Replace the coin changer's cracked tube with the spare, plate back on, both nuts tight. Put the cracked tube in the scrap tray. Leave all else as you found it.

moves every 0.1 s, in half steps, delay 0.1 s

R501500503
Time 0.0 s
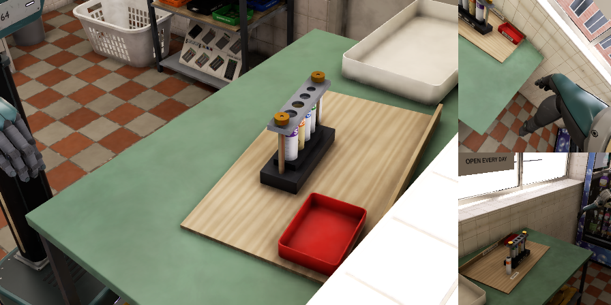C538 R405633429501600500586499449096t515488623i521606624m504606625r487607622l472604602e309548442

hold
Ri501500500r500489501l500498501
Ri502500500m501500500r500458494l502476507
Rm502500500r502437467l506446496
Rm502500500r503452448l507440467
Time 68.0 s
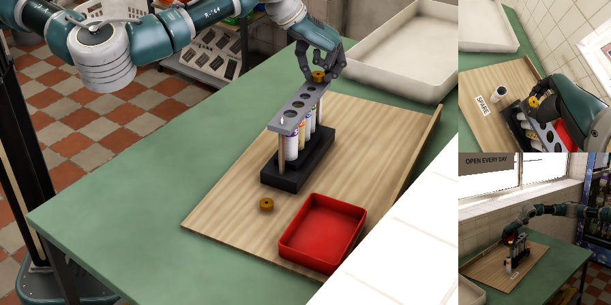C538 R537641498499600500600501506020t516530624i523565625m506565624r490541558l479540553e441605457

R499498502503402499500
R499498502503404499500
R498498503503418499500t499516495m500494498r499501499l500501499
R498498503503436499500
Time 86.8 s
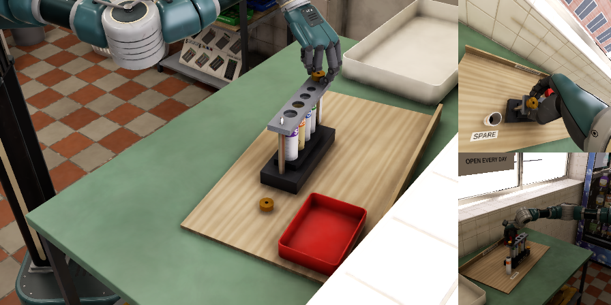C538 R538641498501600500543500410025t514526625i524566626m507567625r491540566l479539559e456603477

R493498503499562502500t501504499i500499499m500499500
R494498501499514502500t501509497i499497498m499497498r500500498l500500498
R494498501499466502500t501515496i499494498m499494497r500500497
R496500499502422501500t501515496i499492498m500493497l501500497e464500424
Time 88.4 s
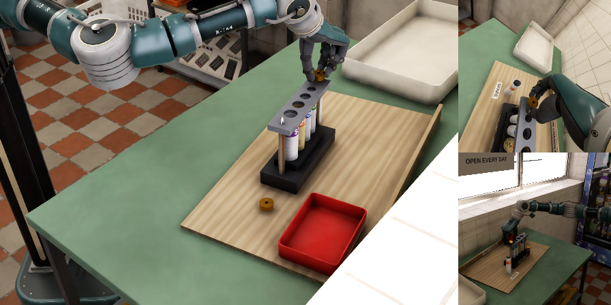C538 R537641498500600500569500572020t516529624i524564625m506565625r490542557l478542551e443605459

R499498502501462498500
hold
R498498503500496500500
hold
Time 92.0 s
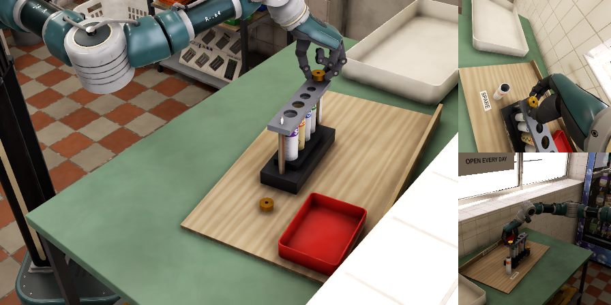C538 R537641498499600499597501523020t516530624i523564625m506564625r490541558l479540553e441605457

R499498502503402499500
R499498502503410499500t499508498i500497499m500497499
R498498503503426499500t500500499i500500501m500500501l500499501
Rt500499500i500501500m500501500
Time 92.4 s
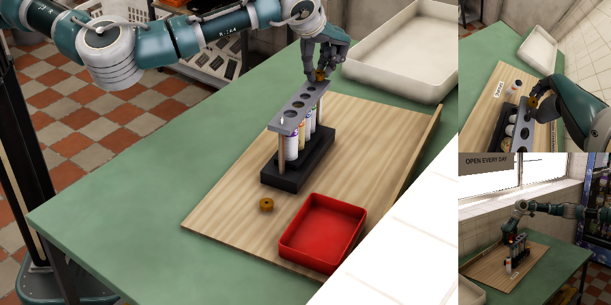C538 R537640498500600500561500579021t517528624i524565625m505565625r490541557l478540552e446606463

R498498503501506498500t500499500i500502500m500502500e501494496
R497498501500550500500t499499500i500503500m500503500
R497498501498578499500t499499500i500503500m500503500
R498500503498592499500t500498500i500501500m500503500
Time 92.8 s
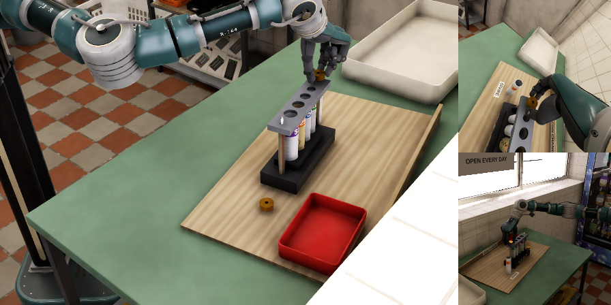C538 R537640498500600500578500563027t516526624i523568625m505568625r490541557l478540553e443605459

R498500503498598499500t500497500i500501500r500500502l501500502
R498498503500602500500t499498500i500502500r500498503l501499502
R499498504500606500500m501501500r500499505l501499503
R501496503498610499500t499499500l500500502
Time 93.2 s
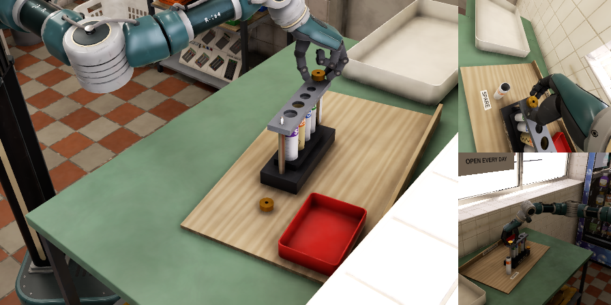C538 R537641498499600500600501500031t516524624i523570625m506570625r490540561l479539555e441604457

R501496503498616499500l500500502
R499498502498620499500r500500502l500500502
R498498503498622499500t500504500i500497500m500495500r500500504l500500503
R496498502497622501500
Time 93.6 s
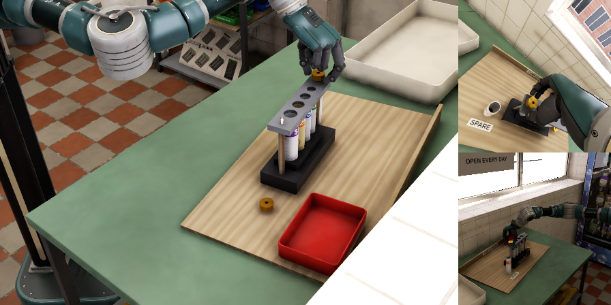C538 R538641498500600501576500435032t515523624i523570625m506570625r490540564l479539558e448604465

R495498504497608501500t500504500i500496500m500495500
R495500504497584501500t500499500i500497500m500497500e541490587
Ri500496500m500499500
R494498501499494502500t500505499i500499500m500497499r500500499
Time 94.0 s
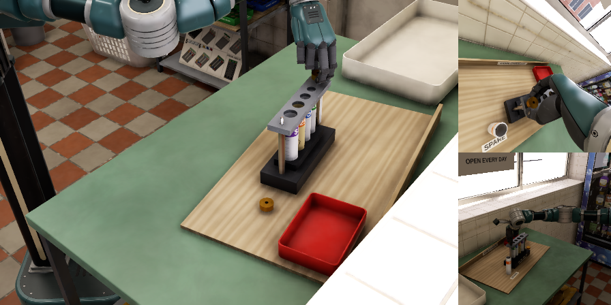C538 R538641498501600500519500402025t515526624i523565625m507566626r490540566l478539559e458603483

R494498501501446503500t501510498i500498499m500495498r500500497l501501498
R496498502502408501500t501515496i499496498m499493497
R497500501502388501500i499495498m499493497r500500497l501500497e447502403
R497498501502380501500t500514496i499494498m500492497r500500497l500500498
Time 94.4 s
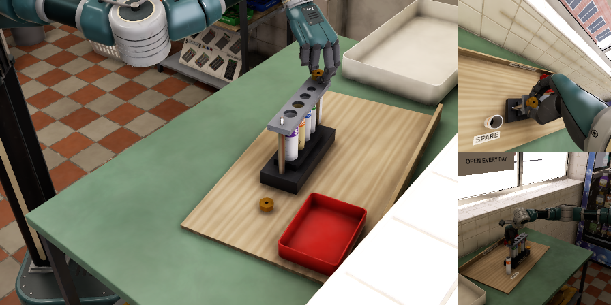C538 R538641498500600500557500418020t517529624i523565624m506565625r490540564l479540558e455604476

R497498501502380501500r500500497l500500498
R499498502503380499500t499513497r500500497l500500498
R499496502503386499500t498514496i499495499r500500497l501501498e460496452
R499496502503394499500
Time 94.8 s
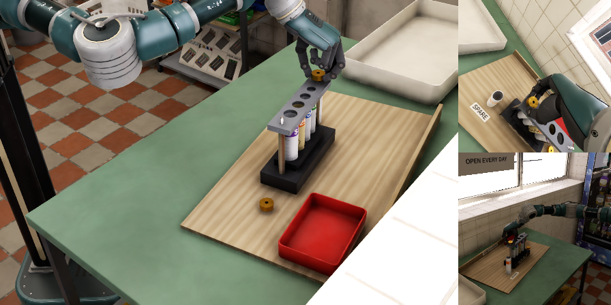C538 R537641498499600499600501496020t516529624i523564624m506564625r491540560l479540554e442604458

R499494502503400499500r500501498l500501498
R499494502503402499500
R499494502503402499500
R499494502503410499500r499501499l500501498
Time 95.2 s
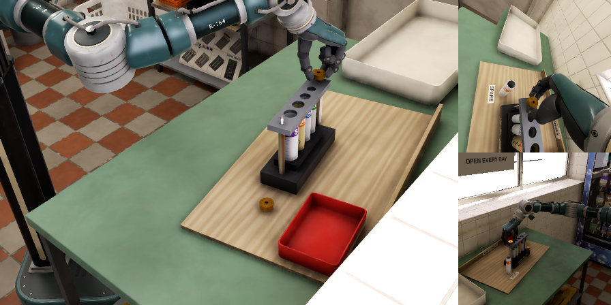C538 R537640498500600499581501559020t515529624i523564625m506565625r491541558l479541552e442605458

R498496503503424499500
R498496503501446498500
R498496503501472498500r500501499
hold
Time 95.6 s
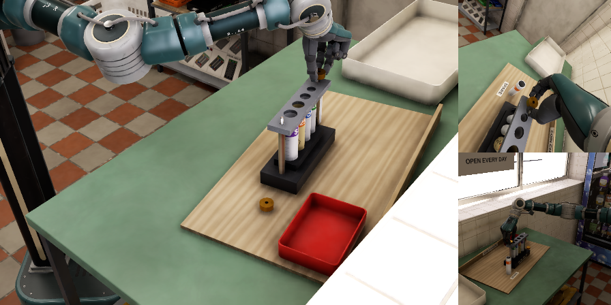C538 R537640498500600501552499586020t515529624i523564624m506565625r490542557l478542551e448605465

hold
R498488503
R498476503
R499460504497504501500e507472504
